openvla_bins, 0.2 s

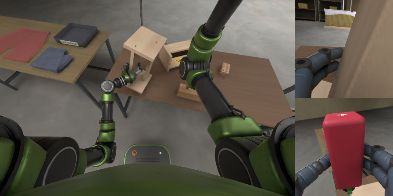R -17 -318 224, -80 -43 42, 59 -71 38, 35, tips 0 -23 143, 12 29 147, -12 29 147. L -72 -220 684, 35 -81 47, 94 31 -17, 12, tips 0 19 144, 12 -8 145, -12 -12 146. Base. Head 0 60. Camera 700, 0 -49 -87

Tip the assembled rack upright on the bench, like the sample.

128 128 128 128 128 128 39 128 128 128 128 128 128 128 128 128 128 122 118 134 114 136 0 128 128 128 128 128 128 128 128 128 128 128 128 128 128
